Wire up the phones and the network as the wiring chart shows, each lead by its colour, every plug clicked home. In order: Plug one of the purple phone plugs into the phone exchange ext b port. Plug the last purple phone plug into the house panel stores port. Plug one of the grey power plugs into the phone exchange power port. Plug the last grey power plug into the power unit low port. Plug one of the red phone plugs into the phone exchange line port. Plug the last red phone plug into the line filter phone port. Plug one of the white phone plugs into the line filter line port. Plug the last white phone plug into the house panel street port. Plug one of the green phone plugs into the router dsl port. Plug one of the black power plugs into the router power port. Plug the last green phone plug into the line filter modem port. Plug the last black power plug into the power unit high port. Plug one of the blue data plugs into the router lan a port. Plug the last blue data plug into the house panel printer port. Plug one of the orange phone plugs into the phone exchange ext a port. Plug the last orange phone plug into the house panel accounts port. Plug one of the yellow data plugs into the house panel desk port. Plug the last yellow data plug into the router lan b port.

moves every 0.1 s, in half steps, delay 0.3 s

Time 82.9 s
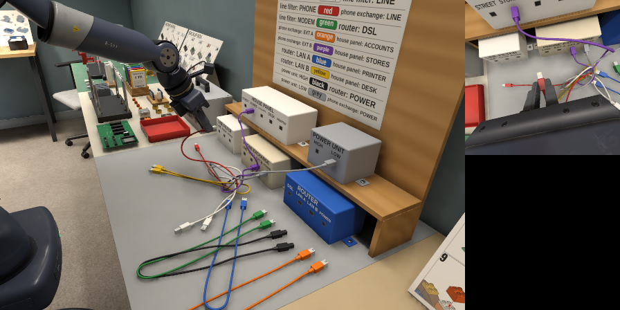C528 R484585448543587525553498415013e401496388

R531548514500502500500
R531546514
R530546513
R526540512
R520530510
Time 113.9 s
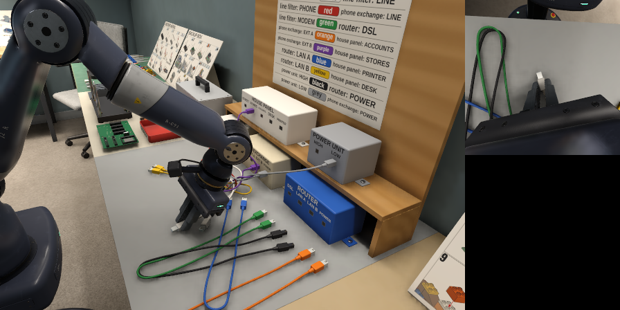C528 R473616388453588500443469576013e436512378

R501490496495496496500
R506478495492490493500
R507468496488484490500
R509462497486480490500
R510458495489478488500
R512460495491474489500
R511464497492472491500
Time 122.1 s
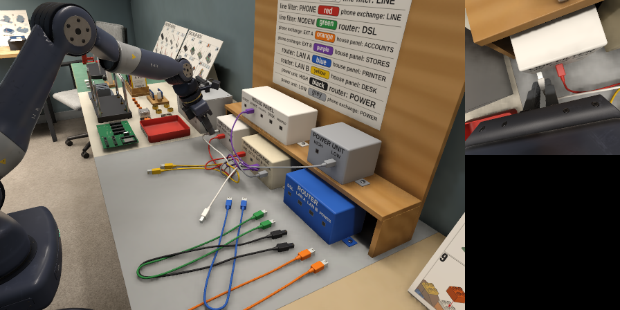C528 R483607494538591519544501410013e416518422

R511498505
R513498506
R517498507
R519498508
R520498510
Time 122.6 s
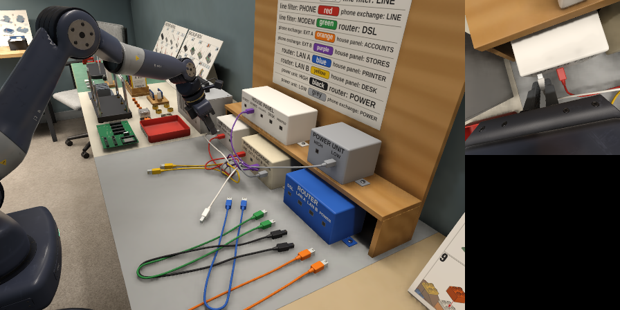C528 R485607495537591518543500410013e417520423

R522498511503500497500
R522500511
hold
hold
hold
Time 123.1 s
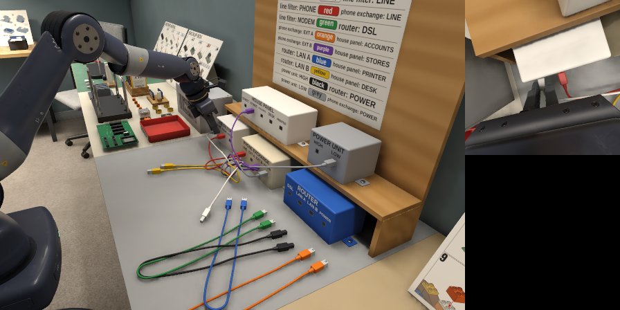C528 R487607496536592517544500410013e419522424

R513500506
R510500503
R504500501
R500500500
R497498497
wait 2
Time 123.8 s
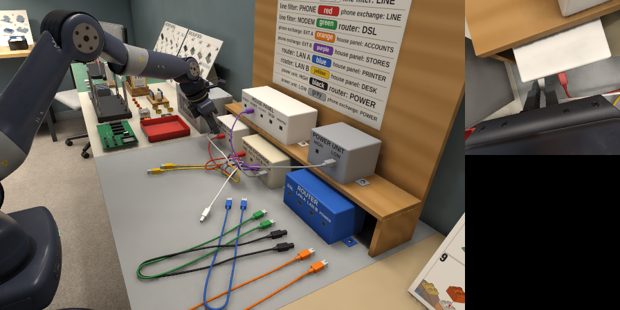C528 R487607496536591518544500410013e419522424

R499498498500500500512
hold
hold
hold
R497492497
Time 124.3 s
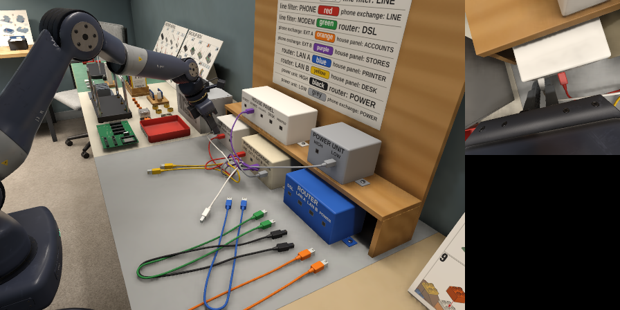C528 R487607496537591519544500410013e418521423

R490476493
R483454489
R475430486
R469416478500504500500
R471412464500514500500
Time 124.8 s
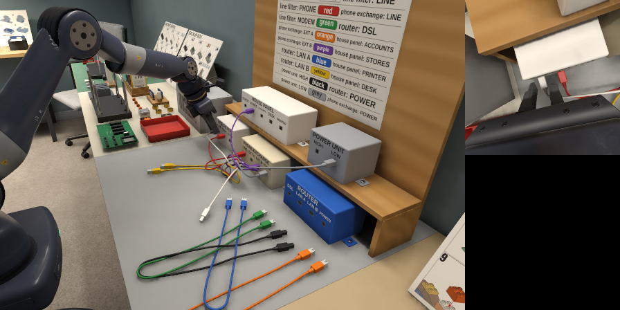C528 R486605495537591519544500410025e417520422

R479422450500526500500
R494448438499542502500
R505470426499556502500
R511488422499560502500
R511494422500560500497
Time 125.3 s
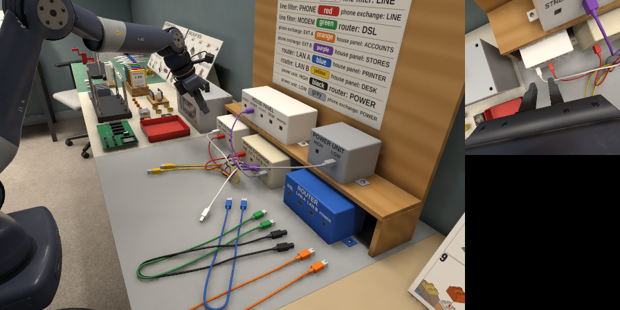C528 R479585488539591515534501406025e409509413

R511500422500560500500
R508504423500560500495
R508506423499560502500
R506508425499558502497
R506510423500560500500
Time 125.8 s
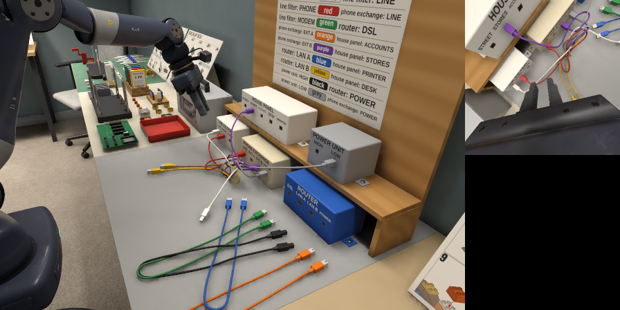C528 R481581467540591493480501402022e408505408

R504508422500560500500
R506508425499560502500
R505510426499560502495
R503510428500558500500
R503510426500558500500
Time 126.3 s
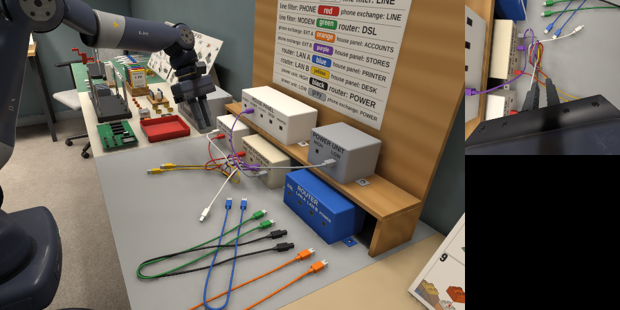C528 R483584447529592473430501429016e411505405

R503510426500560500500
R504510430502558501497
R503510428502560501500
R503510428500560500500
R504510430500558500500
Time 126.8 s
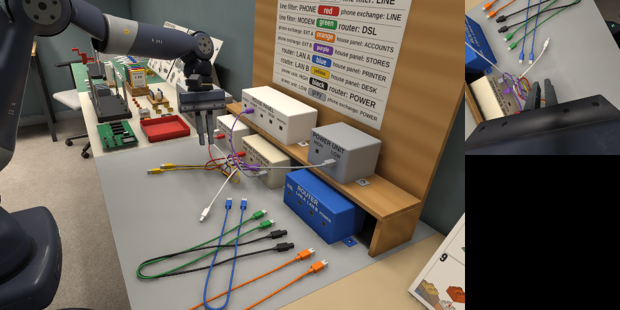C528 R485587427509592462403501478011e417506400

R503510432500558500494
R504510430501560498500
R505520435501556498500
R503542447500546500500
R501558463500534500500
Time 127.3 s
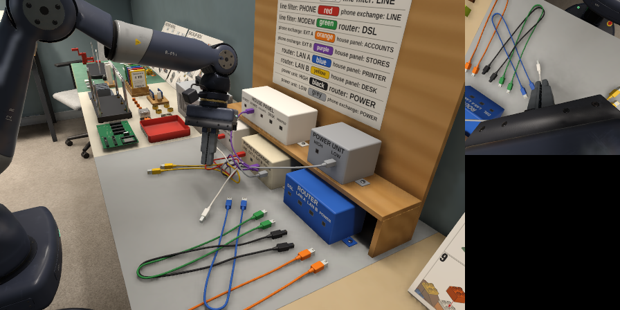C528 R486590408487592464406500534000e424507393

R500554479
R500538494501504498500
R500518500
hold
hold
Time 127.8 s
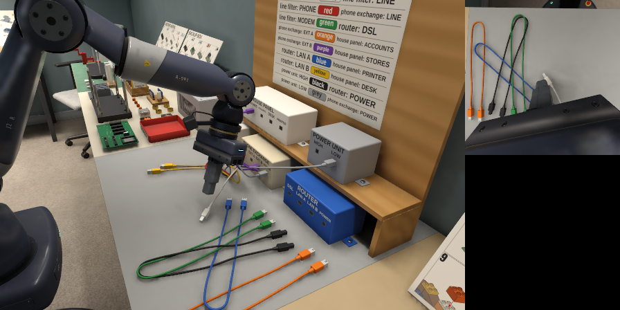C528 R487601396475593471425500566000e431510388

R498502499502494501500
R496504501502488501500
R494506500500482500500
R494506500501480498500
R495508503502480499500
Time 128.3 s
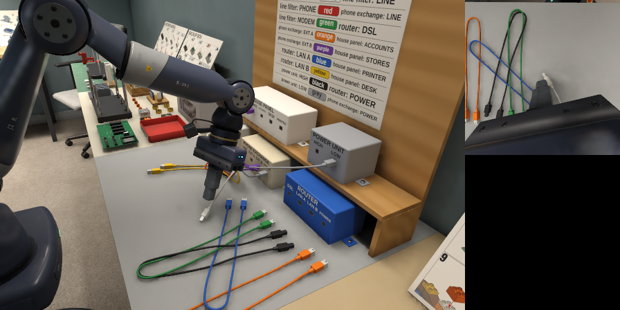C528 R487604396476593472423500564000e431510388

R495508503502480499500
R495510503501480498500
R494510500501480498500
R494512500502482501500
R496514501502484501500
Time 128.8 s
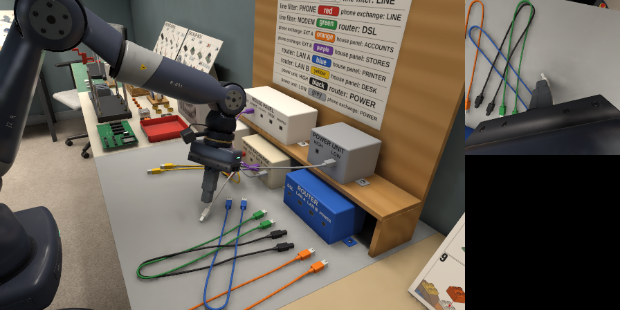C528 R486606397482593469414500551000e429509389

R498518501502488501500
R498520501501492498525
R498514499501496498500
hold
hold
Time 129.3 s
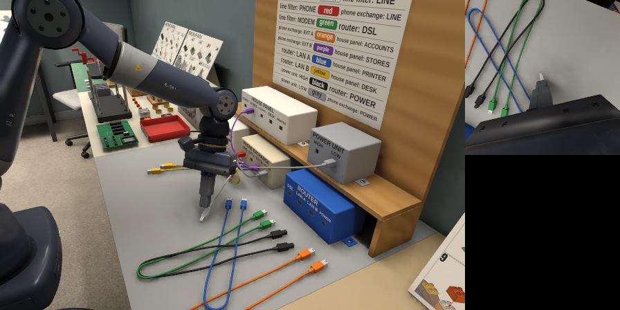C528 R485611397488594468407500536000e428509390

hold
hold
R498500499
R498508499
R498516499
R501516498
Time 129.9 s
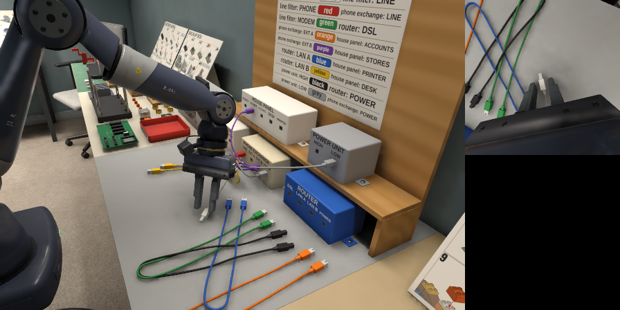C528 R485612397489594467406501535025e428509390

R501512498
hold
hold
R498498499500500500475
hold
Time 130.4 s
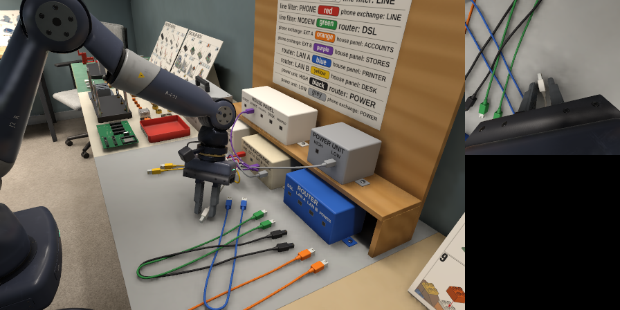C528 R485616397488594467406500535025e430510391

hold
hold
hold
hold
hold
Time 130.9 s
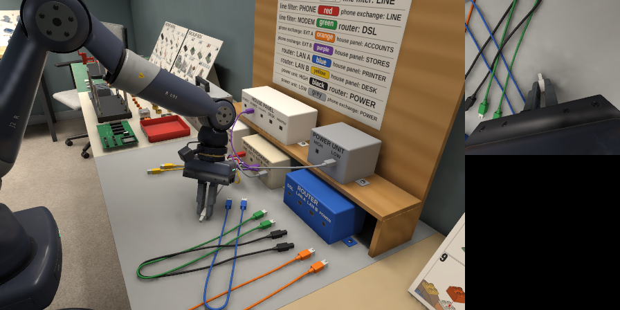C528 R484616397488594467406500535011e430510391

hold
R500500500500500500512
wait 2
R499498498
R499492498
R499480498498500501500
R499472498
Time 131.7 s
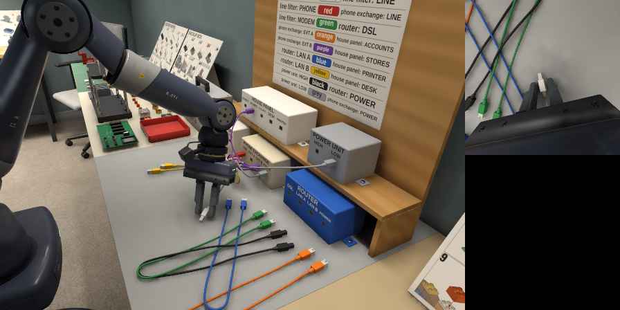C528 R485616397488594467406500535023e430511391

R498472499498500501500
R496480499498500501500
hold
R499498498
hold
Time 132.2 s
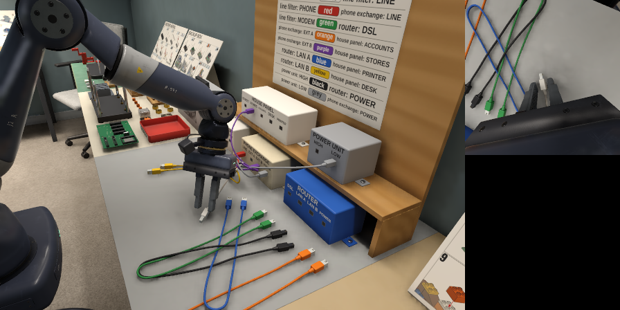C528 R484611397488593466406500535023e429509390

hold
R501500498503500505500
R502500499505502512497
R505500497507504519500
R505500497510502524500
R506504495509502526500
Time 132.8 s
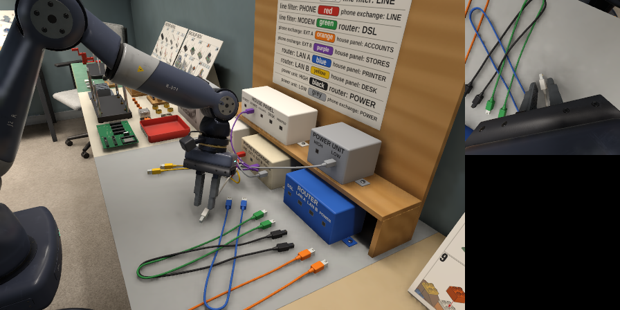C528 R485610397485593466406497535021e429509390

R505506497510504524497
R505512497507504519500
R503516497504502514500
R501518498504500507500
R498518499
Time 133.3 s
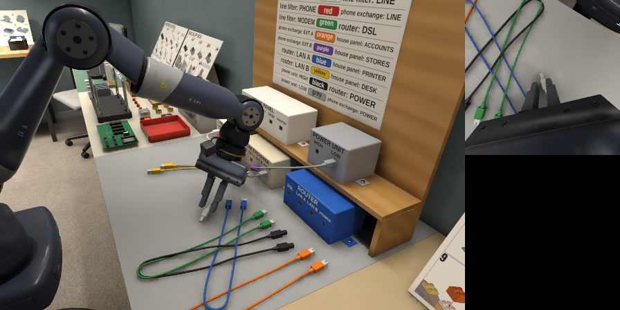C528 R486611397464590474410474536017e438516389

R498510499
hold
R496506501
R491506502
R489506503
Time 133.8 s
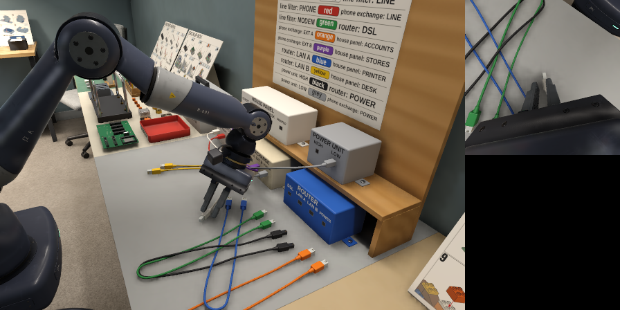C528 R487614397459588476412469536017e442521389

R489508503
R489508501
R491508502
R492508500
R492506500
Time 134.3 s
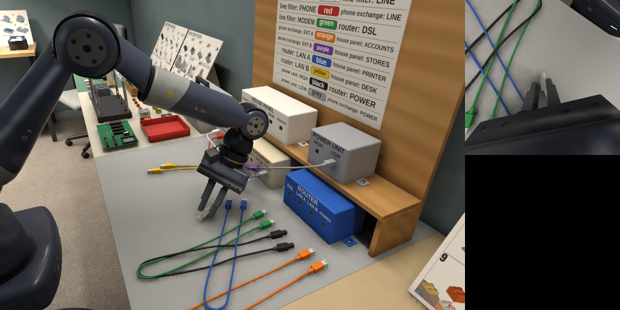C528 R485614397459588476412469536018e441520389

R493500502
R491500502
hold
hold
hold
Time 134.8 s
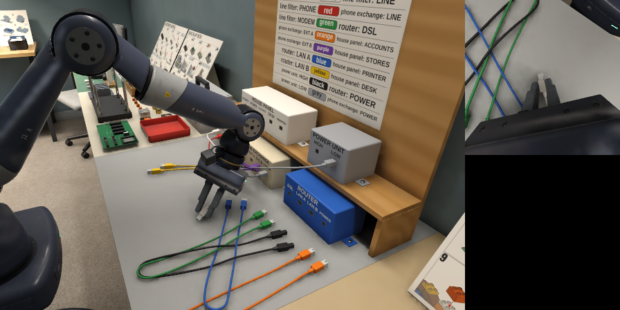C528 R483616398460588476412469536017e440519390

R498500499500500500492
R498500499500500500492
R498500499500500500492
R498500499500500500494
R498500499500500500494
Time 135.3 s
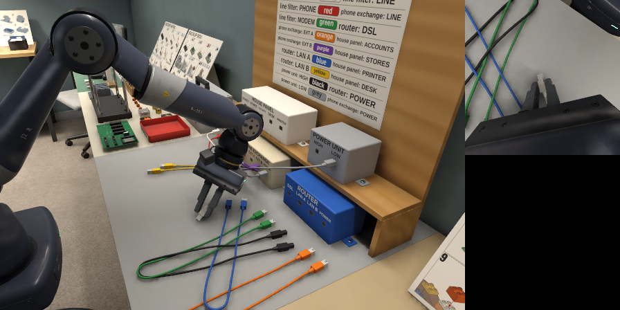C528 R483616398460588476412470536013e440519390

R498500499500500500494
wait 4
R502490499499496496500
R508478500497490491500
R513464500496484484500
R515458500495482482500
R515458500494478484500
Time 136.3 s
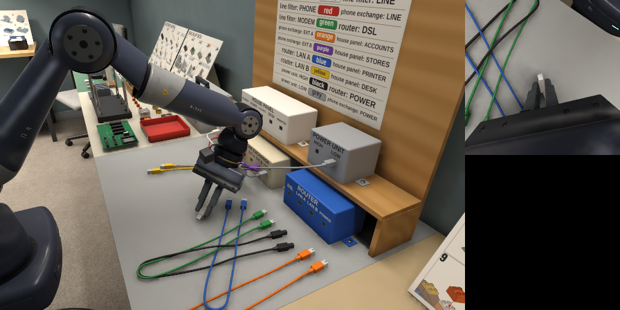C528 R484613398463589473410473533013e438517390

R514462502496474486500
R513464504498472487500
R513466506499470489500
R515470506500468492500
R513472506500468494500
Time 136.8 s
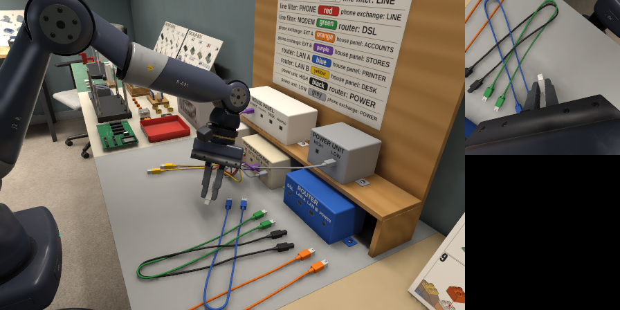C528 R487604399482592465402486515013e431511391

R512474508500466494500
R512476508500464494500
R512476510502464494500
R511476512501464496500
R511476512501464496500
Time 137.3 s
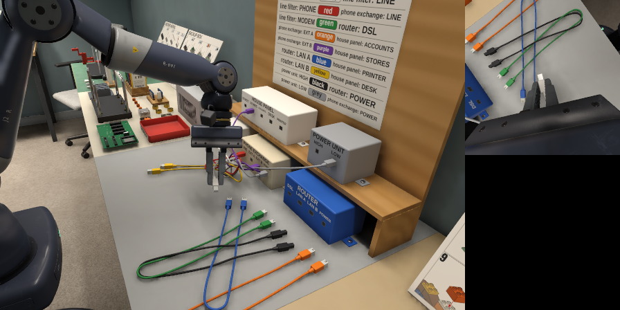C528 R492596401502592462402494481013e423506391

R511478512503464497500
R510478515503464497500
R509480517502464499500
R509480519502464499500
R508480521501464498500
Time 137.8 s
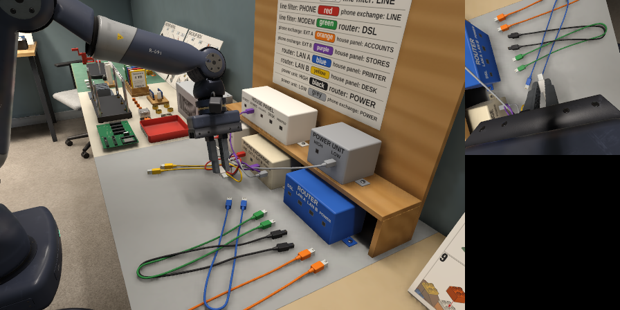C528 R495590405518593467414498448013e417502389

R508480523501462496500
R506482523502464499500
R505482525502464501500
R504482528502462501500
R503484532502462499500
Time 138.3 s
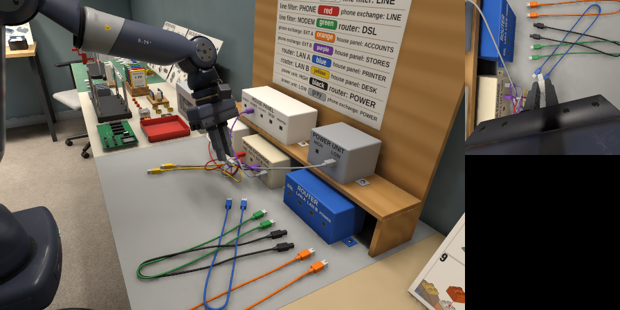C528 R497585411529593476437500422013e412499388

R503486532501464498500
R503486532500464500500
R501486532500464500500
R500486534500464500500
R500486534500466500500
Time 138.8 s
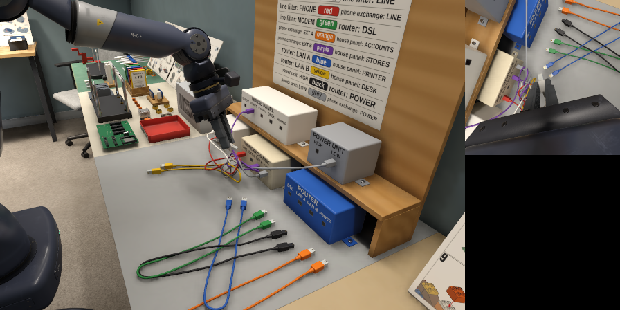C528 R498581419535593487465500406013e410498387

R502488534502468501500
R502488536502470501500
R499490537501472498500
R499492539501472498500
R500494542501474498500
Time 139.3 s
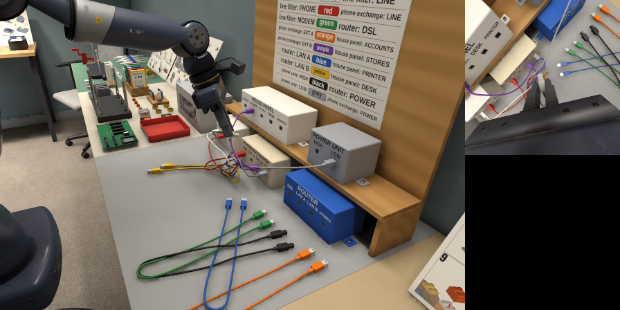C528 R499578430537593500500501400013e409498388

R501496544501478498500
R500498548501480498500
R500498550502480499500
R499498552503482497500
R500498554501482496500
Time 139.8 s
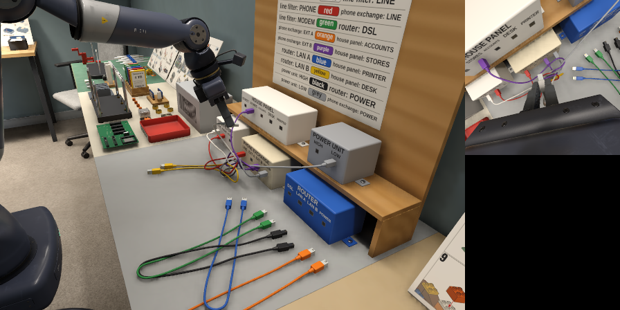C528 R499577442538592509522500403013e410500391

R501498552501482498500
R499500552502482499500
R499500546503486497500
R499498539503488497500
R499498523501492498500
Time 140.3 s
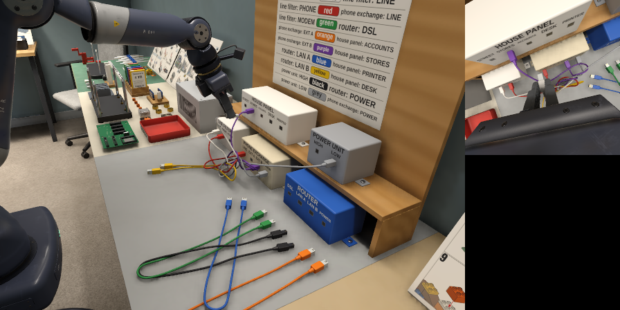C528 R499577455538591516537500407013e413502396

hold
hold
hold
hold
hold
R499496496
